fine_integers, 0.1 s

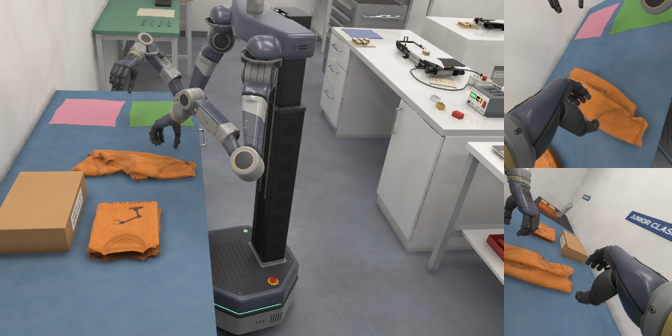R 458 -248 1031, 29 41 -87, 50 71 50, 62, tips 15 9 124, 21 85 126, 4 86 125, -12 86 122, -28 88 109. L 351 43 931, 0 0 -100, -64 77 0, 47, tips 15 -16 124, 21 -78 125, 4 -78 125, -13 -78 122, -28 -80 109. Base. Camera 631 1489 1727, -34 -79 -52, -93 35 7
45812,-24833,103149,8782,27595,7399,6162,1469,879,12439,2095,8527,12562,413,8554,12526,-1232,8630,12158,-2752,8769,10906,35084,4319,93116,10662,-29516,55,4707,1487,-1592,12427,2077,-7791,12517,370,-7807,12502,-1254,-7812,12171,-2774,-8012,10918,0,0,0

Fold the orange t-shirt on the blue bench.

45619,-24591,103304,8755,27577,7353,6184,1481,847,12439,2091,8548,12561,412,8603,12527,-1238,8688,12158,-2752,8775,10903,34925,4532,93151,10661,-29524,84,4690,1518,-1593,12427,2074,-7801,12516,373,-7813,12498,-1252,-7831,12173,-2769,-8031,10916,1783,-1804,511
